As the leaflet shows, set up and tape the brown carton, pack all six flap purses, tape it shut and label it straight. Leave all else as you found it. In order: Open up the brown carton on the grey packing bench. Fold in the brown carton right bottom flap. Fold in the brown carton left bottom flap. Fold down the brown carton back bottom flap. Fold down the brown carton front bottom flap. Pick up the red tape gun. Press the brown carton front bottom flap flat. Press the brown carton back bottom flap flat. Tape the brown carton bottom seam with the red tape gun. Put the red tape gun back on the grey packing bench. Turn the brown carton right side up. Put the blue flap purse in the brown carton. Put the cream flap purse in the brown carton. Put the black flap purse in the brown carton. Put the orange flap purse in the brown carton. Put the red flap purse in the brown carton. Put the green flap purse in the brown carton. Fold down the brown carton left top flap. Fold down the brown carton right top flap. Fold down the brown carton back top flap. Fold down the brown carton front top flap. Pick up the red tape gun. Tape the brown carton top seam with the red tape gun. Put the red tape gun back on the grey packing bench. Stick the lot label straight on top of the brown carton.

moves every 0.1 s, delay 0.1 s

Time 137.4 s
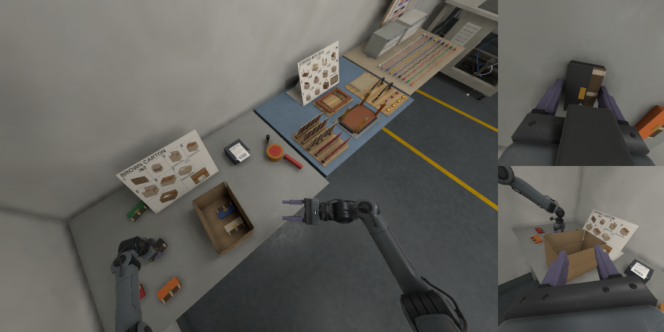C563 R533678294402516507501466594050e609637221 L382754261500600500577500436069e427652200 E500563

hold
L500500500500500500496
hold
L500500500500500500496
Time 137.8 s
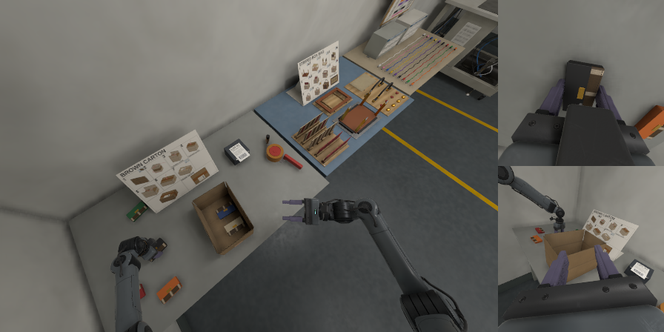C563 R533678294402516507501466594050e609637221 L382754261500600500577500436061e427652200 E500563

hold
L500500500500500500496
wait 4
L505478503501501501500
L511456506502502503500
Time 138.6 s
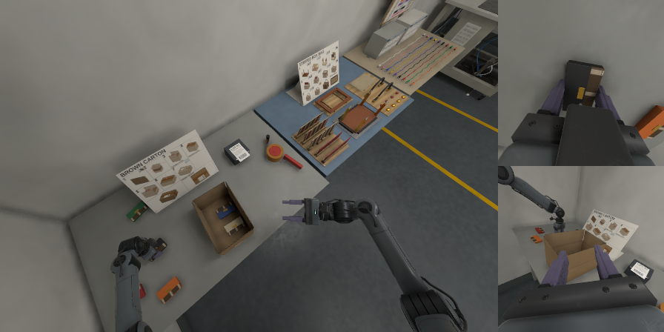C563 R533678294402516507501466594050e609637221 L382753261500600500577500436058e427652200 E500563

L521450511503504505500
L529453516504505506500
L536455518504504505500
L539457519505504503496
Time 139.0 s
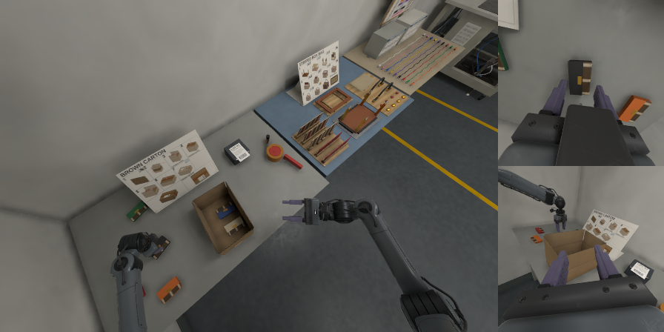C563 R533678294402516507501466594050e609637221 L392732267492600505573509432054e435651189 E500563

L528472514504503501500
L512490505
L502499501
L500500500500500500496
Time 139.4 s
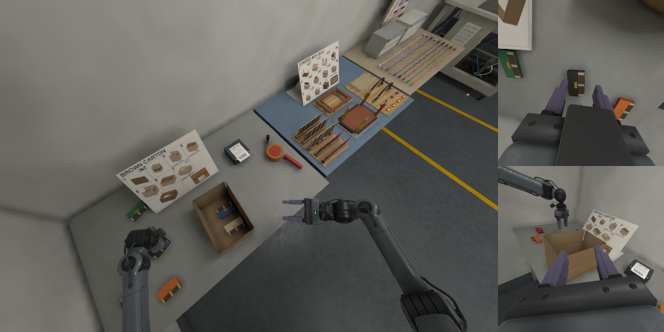C563 R533678294402516507501466594050e609637221 L402722271490599510571514430050e438650183 E500563

hold
L500500500500500500496
L492510497500498500530
L477529490499494499500
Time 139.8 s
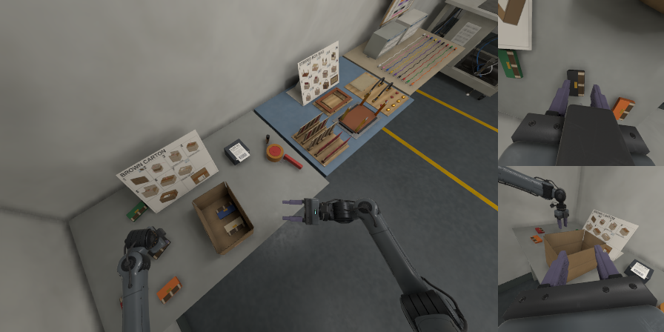C563 R533678294402516507501466594050e609637221 L401723271490599510571514431042e438650183 E500563

L465541485496490496500
L463543484493487492500
L474533488494488492500
L489515494497494495500
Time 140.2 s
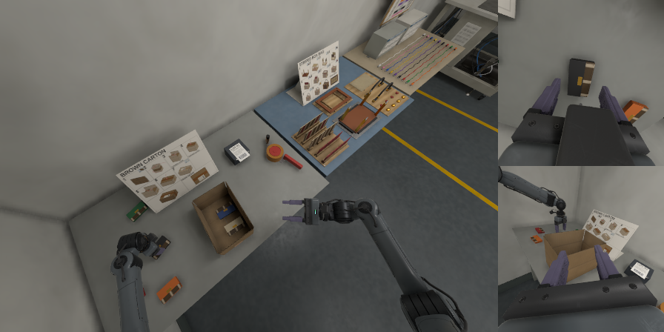C563 R533678294402516508502466594050e609637221 L387740265498600501582503442076e435652193 E500563

hold
hold
hold
L500512499
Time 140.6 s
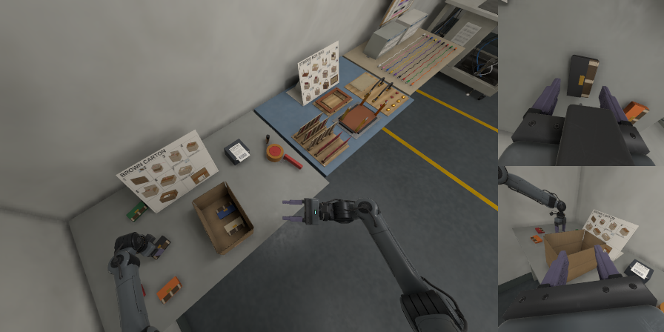C563 R533678294402516507501466594050e609637221 L386742264500600500583500445076e434653197 E500563

L500524498500500501500
L500528497
L499526498
L500516499
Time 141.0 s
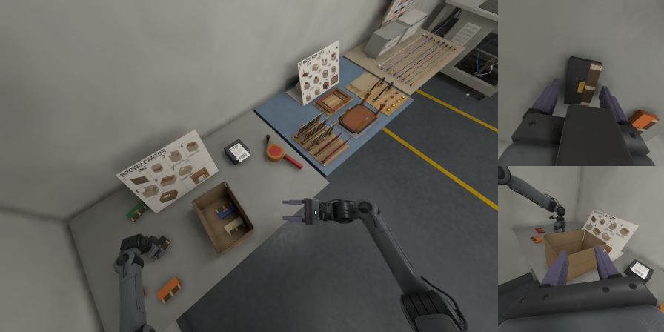C563 R533678294402516507501466594050e609637221 L386752263500600500583500445076e431652198 E500563

hold
hold
L501500500500500500496
L500500500
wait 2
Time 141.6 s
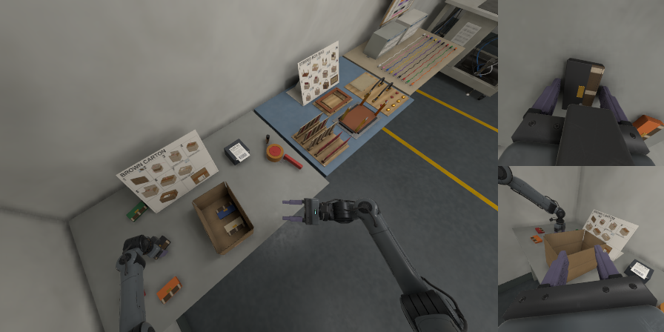C563 R533678294402516507501466594050e609637221 L386754263500600500583500445076e429652199 E500563

hold
L500500500500500500496
hold
L500500500500500500496
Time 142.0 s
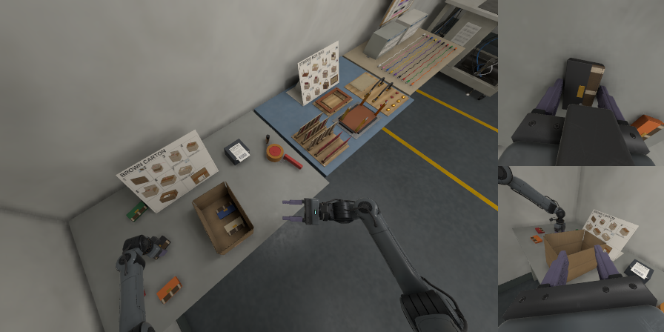C563 R533678294402516507501466594050e609637221 L386754263500600500583500445068e429652199 E500563

hold
L500500500500500500496
hold
L500500500500500500496
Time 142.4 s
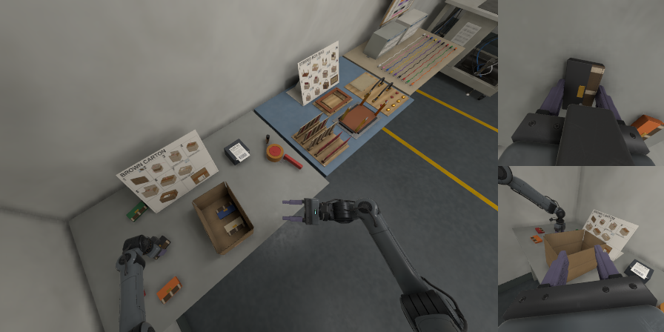C563 R533678294402516507501466594050e609637221 L386754263500600500583500445060e429652199 E500563

hold
L500500500500500500496
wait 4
L505478502501501501500
L510456505502503503500
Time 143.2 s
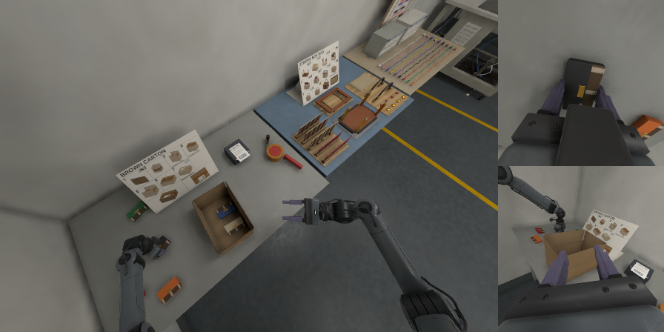C563 R533678294402516507501466594050e609637221 L386754263500600500583500445058e429652199 E500563

L518450509503505505500
L526452514505507505500
L533454516506508505500
L536456517506508504500
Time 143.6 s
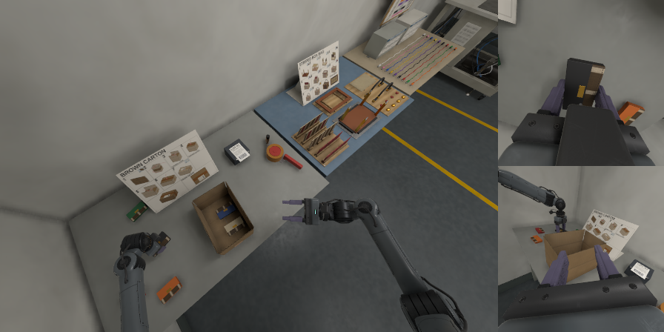C563 R533678294402516507501466594050e609637221 L393734267493600506579509439058e436651188 E500563

L537458518506507502500
L539460520507506501500
L543463522507505500500
L545467522506505498500
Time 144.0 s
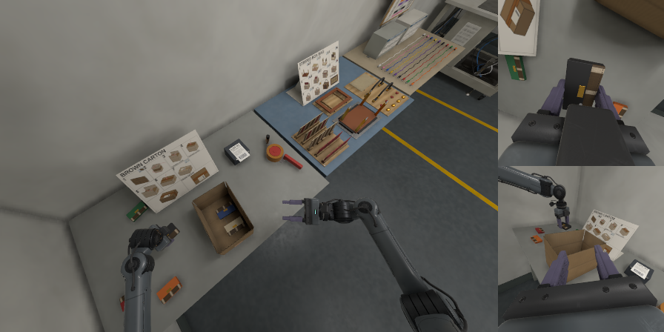C563 R533678294402516507501466594050e609637221 L410715275490598516571518432058e437649180 E500563

L546470524506506497500
L548474525506506497500
L550478526506506496500
L551483527506506495500
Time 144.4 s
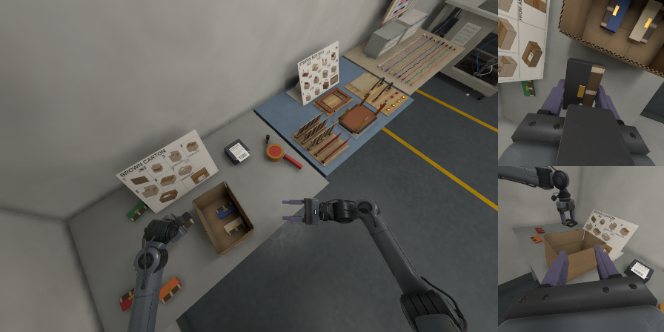C563 R533678294402516507501466594050e609637221 L430702285494596526566523429058e434649181 E500563

L553489529505507495500
L553494529505508495500
L553500530504508495500
L550504528503508495500e517505527
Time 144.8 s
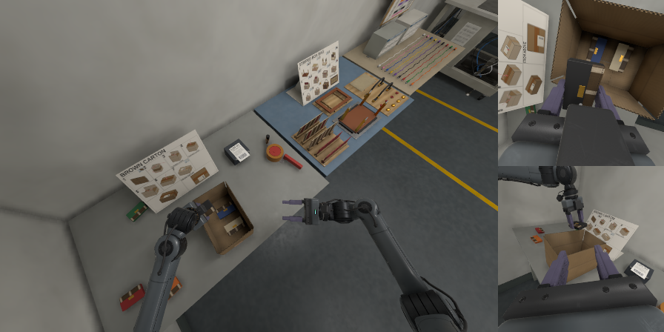C563 R533678294402516507502466594050e609637221 L453697297504594533560524424058e432652191 E500563

L530503518502506497500e515502515
L510501505e507500503
Le501500498
hold
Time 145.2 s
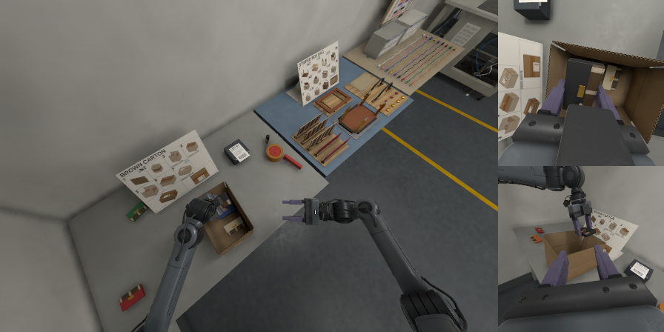C563 R533678294402516507501466594050e609637221 L467698305511593535555524420058e437653199 E500563

L500503501
L502522503494500502500
L503541504487500504500
L505548506484500505500
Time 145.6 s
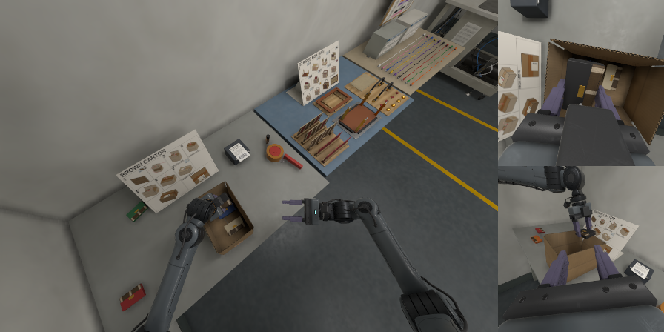C563 R533678294402516507501466594050e609637221 L467702306510594532555522419058e437653201 E500563

L505549505484500505500
L503549505486500505500
L502549505488500504500
L501549506492500503500
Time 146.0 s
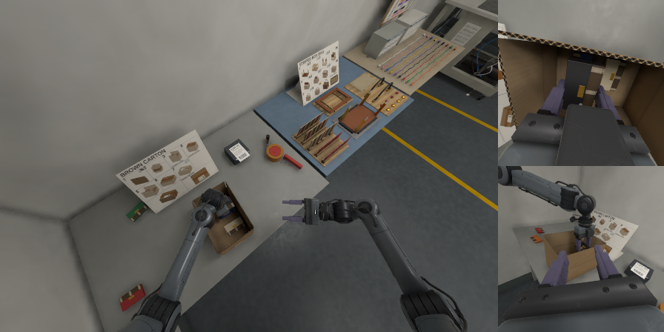C563 R533678294402516507502466594050e609637221 L469724308503600509554506416058e441652218 E500563

L499548505496500502500
L498539503498500501500
L499526501499500500513
L499513500
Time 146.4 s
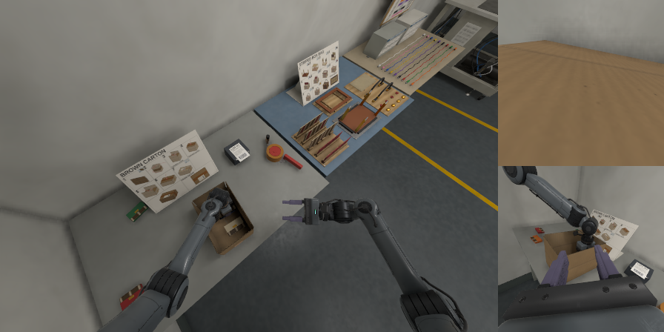C563 R533678294402516507502466594050e609637221 L469744310499600500553500415058e445649233 E500563

hold
hold
hold
L500500500
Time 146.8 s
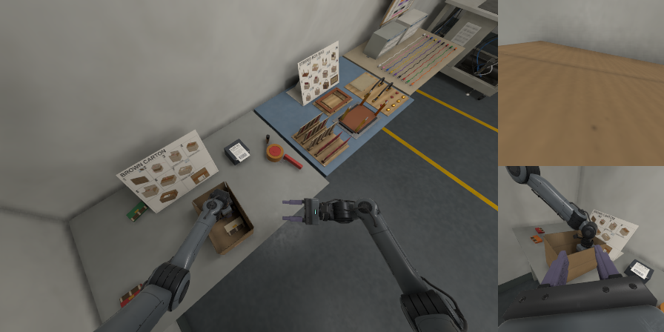C563 R533678294402516507501466594050e609637221 L468748310499600500553500415071e445648235 E500563

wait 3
L502475498502500500500
L503449495504500499500
L501440493508500497500
L499440494513500495500
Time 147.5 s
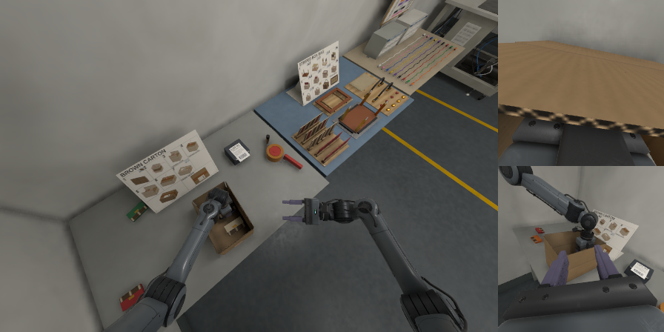C563 R533678294402516507501466594050e609637221 L469733309501600505553504416071e443651227 E500563

L498440494518500494500
L495441492521500493506
L488446483520499496500
L480454472517498499500
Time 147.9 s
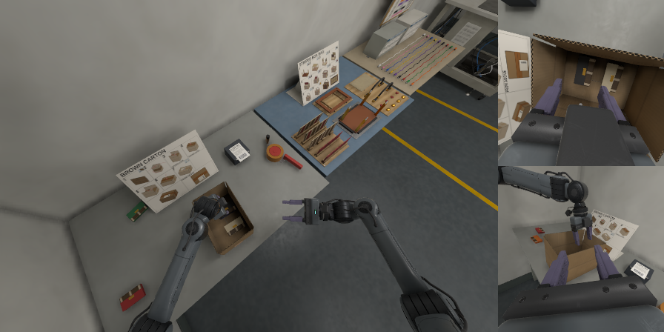C563 R533678294402516507501466594050e609637221 L467707306509594532555522419071e436653205 E500563

L473468462511498500500e466486444
L468481455506498500500e477481441
L465496452501498500500e495479440
L463508451497498500500e516480444
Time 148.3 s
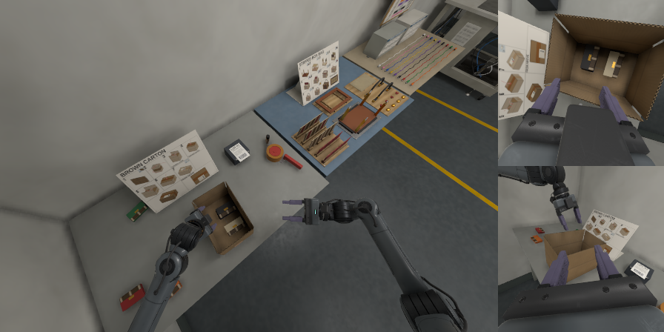C563 R533678294402516507501466594050e609637221 L455695288508589545557533425077e423648181 E500563

L465517452493498499500e532483455
L466524452491498499500
L466529454489498499500
L467533454487499499500
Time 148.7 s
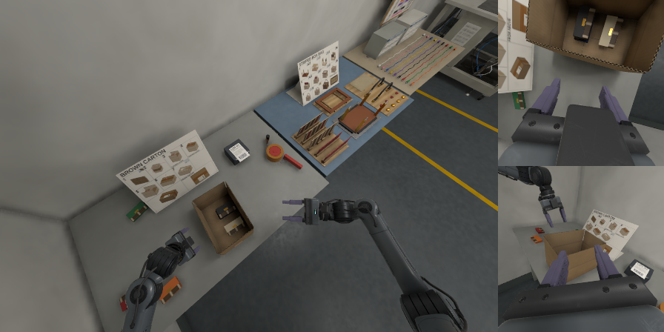C563 R533678294402516507501466594050e609637221 L440704267508593536560524424077e433640161 E500563

L469535456487499499500
L470537456487498500500e500499497
L470538456487498501500e494498496
L472538457488498501500
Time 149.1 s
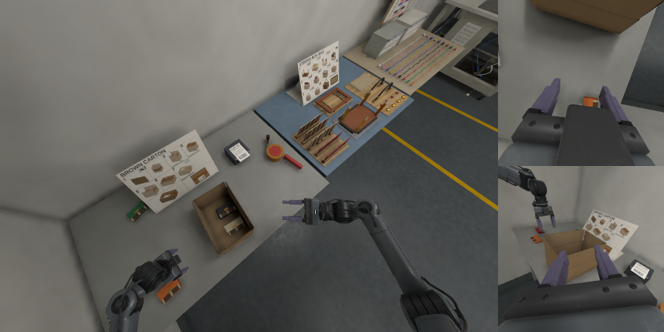C563 R533678294402516507501466594050e609637221 L426719247508598517562509422077e437638158 E500563

L472537458490497502500
L471536456491496503500
L472534454493495505500
L474529457496494506500
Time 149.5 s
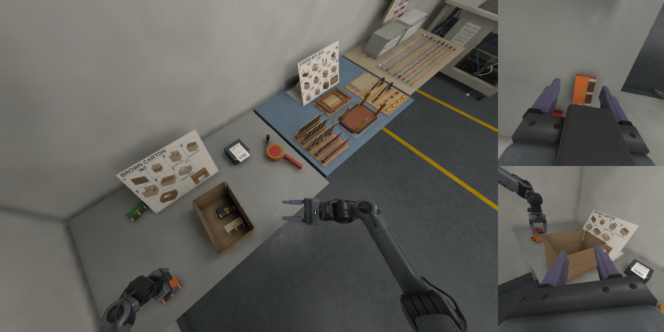C563 R533678294402516507501466594050e609637221 L413736228504600503566499425077e431636155 E500563

L484517472498496504500
L495505491
hold
hold
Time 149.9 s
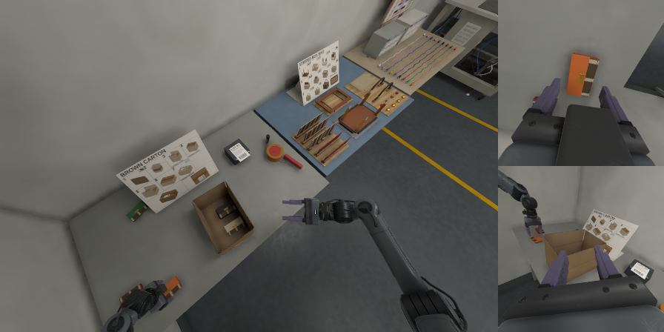C563 R533678294402516507501466594050e609637221 L408742218500600500569500428077e427632151 E500563

hold
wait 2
L501500501
hold
hold
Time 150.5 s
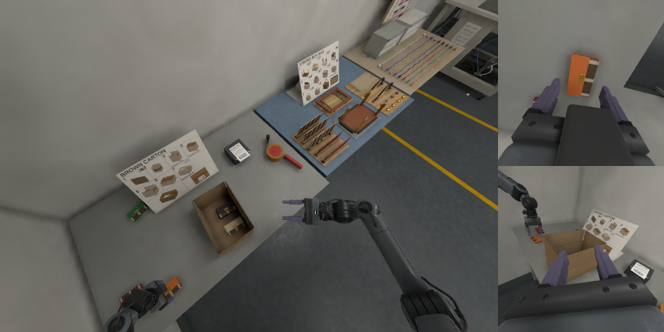C563 R533678294402516507501466594050e609637221 L408742218500600500569500428077e427632151 E500563

hold
L500512500
L501524501
L501528502500501500500e497510514
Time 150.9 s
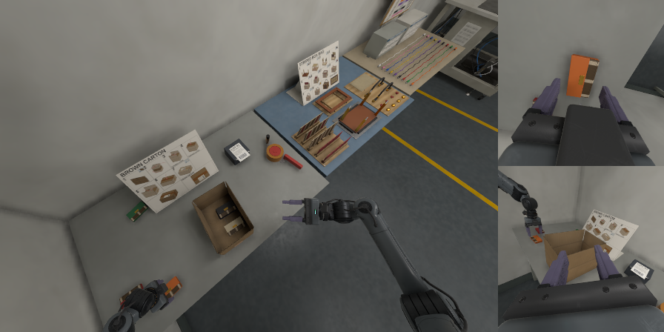C563 R533678294402516507501466594050e609637221 L408744219500600500569500428077e427633152 E500563

L501526501e499510513
L501516500
hold
hold
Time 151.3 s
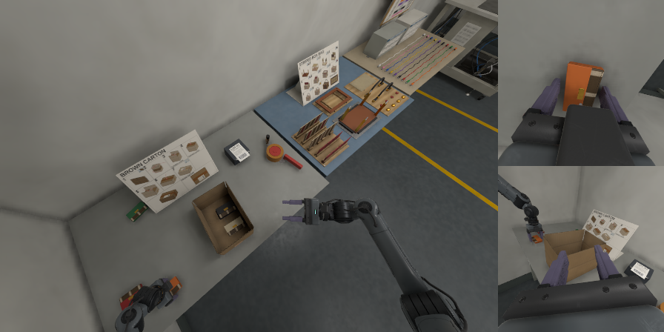C563 R533678294402516507501466594050e609637221 L409754219500600500568500427077e426637158 E500563

L500500500500500501496
hold
L500500500500500500500
hold
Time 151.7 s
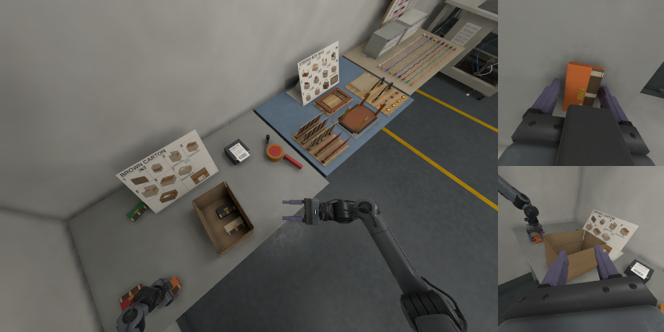C563 R533678294402516507501466594050e609637221 L409754219499600500568501427077e425636157 E500563

hold
L500500500500500500496
hold
L500500500500500500496
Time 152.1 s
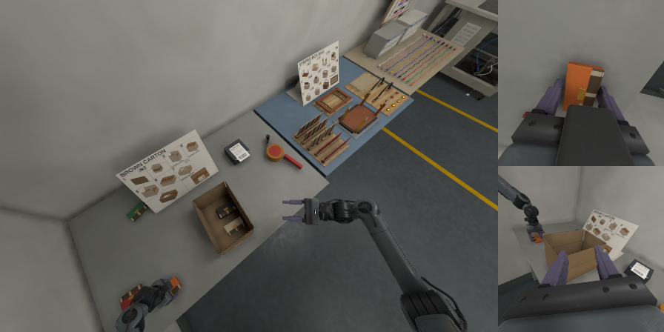C563 R533678294402516507501466594050e609637221 L409754219499600500568501427069e425636157 E500563

hold
L500500500500500500496
hold
L500500500500500500496
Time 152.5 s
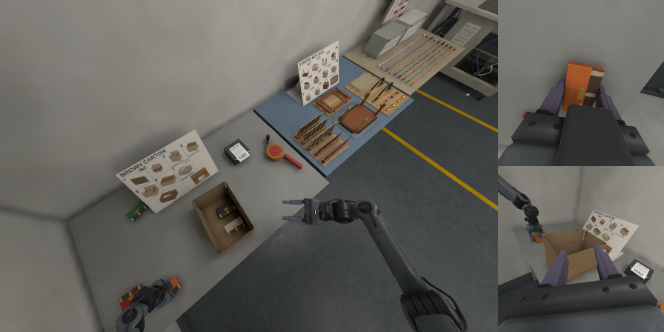C563 R533678294402516507501466594050e609637221 L409754219499600500568501427061e425636157 E500563

hold
L500500500500500500496
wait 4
L505478505503501500500
L510455511506501499500
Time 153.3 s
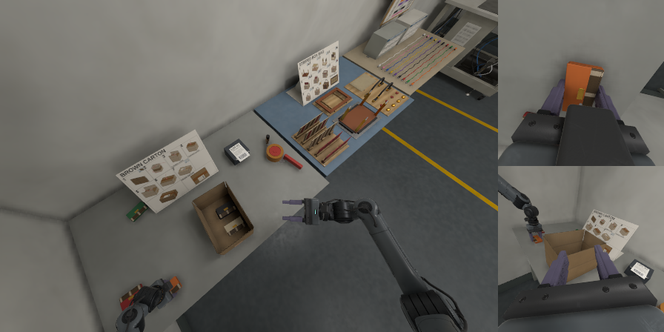C563 R533678294402516507501466594050e609637221 L409754219499600500568501427058e425636157 E500563

L517449519509501499500
L525453528510502500500
L531456534509502500500e514492489
L533458535507501499500e515497495
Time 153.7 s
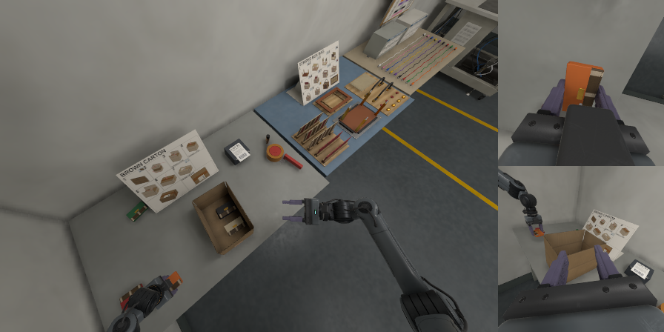C563 R533678294402516507501466594050e609637221 L416734227500599512567509426058e429629148 E500563

L533460536506501499500e511502501
L534462536504502499500
L536465537503502499500
L536468539502502499500
